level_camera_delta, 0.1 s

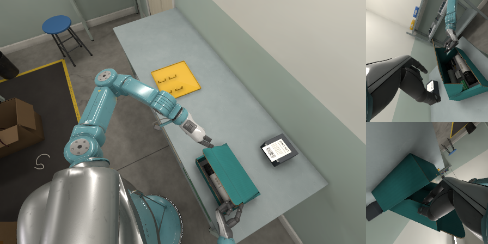R 192 822 64, 71 -7 70, -66 28 69, 1, tips 16 27 124, 19 40 121, 6 45 63. L 60 673 282, 43 90 11, -64 22 73, 47, tips 15 -4 124, 15 -89 126, 7 -43 74. Base. Camera 939, -3 88 47, 100 3 0

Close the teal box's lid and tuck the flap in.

R499500502500499500499t499531489i506476482m500500500 L513486485487494512501t500500500i500501500m500500500 B500500500
